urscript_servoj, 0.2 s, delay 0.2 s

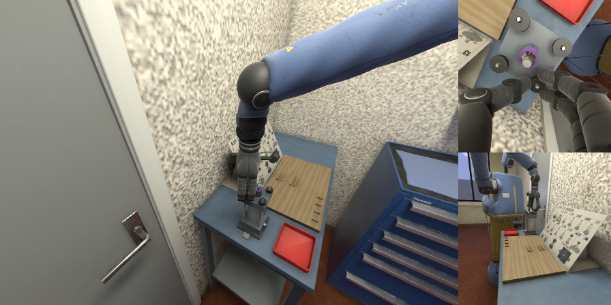R joints 129 16 -111 126 -61 24 13, 544 37 193, 1 0 -100, -99 -10 -1, 9, tips 0 -16 176, 15 14 177, -15 17 177. Torso joints 633. Base. Camera 144 13 618, 81 17 -56, 20 -98 0
servoj([2.2438, 0.2876, -1.9387, 2.2038, -1.0680, 0.4148, 0.2275])
rq_move(240)
set_thumb([0.000, -0.016, 0.176])
set_index([0.015, 0.014, 0.177])
set_middle([-0.015, 0.017, 0.177])
set_torso([0.633])
set_base([0.000, 0.000, 0.0000])

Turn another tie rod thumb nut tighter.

servoj([2.2195, 0.2885, -1.9113, 2.1946, -1.1033, 0.4108, 0.7002])
rq_move(255)
set_thumb([0.000, 0.015, 0.159])
set_index([0.015, -0.006, 0.168])
set_middle([-0.015, -0.010, 0.164])
set_base([0.000, 0.000, 0.0005])
